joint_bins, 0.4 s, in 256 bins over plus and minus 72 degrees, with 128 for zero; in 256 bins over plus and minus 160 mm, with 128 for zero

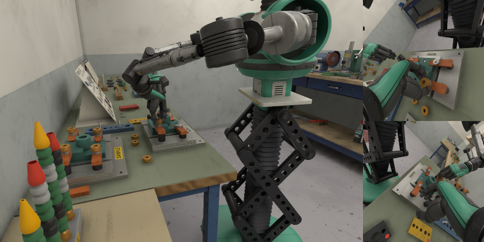R joints 87 54 -97 90 125 -72 -84, 441 -180 130, 0 1 -100, -35 94 1, 37, tips 15 21 124, 23 73 126, 6 73 125, -10 40 66, -22 39 60. L joints 86 38 -100 85 124 -68 -85, 438 79 99, 1 0 -100, 50 86 0, 22, tips 16 -27 124, 24 -64 126, 6 -65 125, -10 -42 56, -22 -42 51. Torso joints 345. Base. Camera 389 890 381, -5 -94 -33, -100 5 -1

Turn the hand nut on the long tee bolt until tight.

128 128 128 128 128 128 128 100 128 128 128 128 128 128 128 128 128 128 128 128 128 128 128 131 99 123 99 124 83 63 20 128 128 128 128 128 128 128 128 128 128 128 128 128 128 128 128 128 128 128
